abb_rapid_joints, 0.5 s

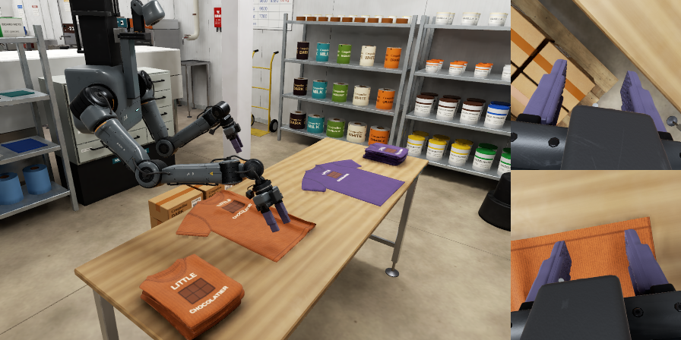R joints 44 19 -8 59 -6 -72 38, 743 -444 94, 48 -32 -82, -56 -83 0, 59. L joints 18 -9 -1 113 -30 -108 29, 545 166 141, 43 0 -91, 0 -100 0, 59. Torso joints 408. Base. Camera 691 -1452 730, -4 92 -40, 100 5 2
T_ROB_R: MoveAbsJ [43.9,19.3,-8.2,59.1,-6.0,-71.9,38.3], vmax, fine, tool0;
T_ROB_R: g_MoveTo 58.7;
T_ROB_L: MoveAbsJ [17.7,-8.6,-1.1,112.8,-29.7,-107.6,28.6], vmax, fine, tool0;
T_ROB_L: g_MoveTo 59.2;
Set_torso [408.1];
Set_base [0.0,0.0,0.0];

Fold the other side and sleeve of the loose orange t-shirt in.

T_ROB_R: MoveAbsJ [44.0,19.4,-8.8,58.2,-5.7,-70.8,38.4], vmax, fine, tool0;
T_ROB_L: MoveAbsJ [14.8,-9.6,-7.0,114.0,-30.6,-105.9,29.7], vmax, fine, tool0;
Set_base [0.0,0.2,0.0];
